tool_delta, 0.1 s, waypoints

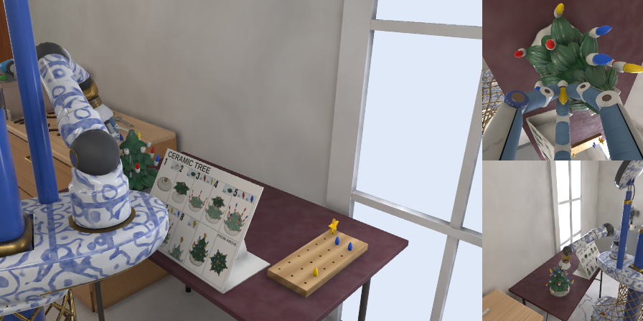R -463 553 1558, 32 94 12, 93 -34 16, 9, tips 0 -12 146, 11 7 146, -10 6 147. Base. Camera 1514, 0 37 93, 100 -1 0

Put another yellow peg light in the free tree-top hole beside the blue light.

R500500500500500500491t500502499i497498499m503498499 B500499500
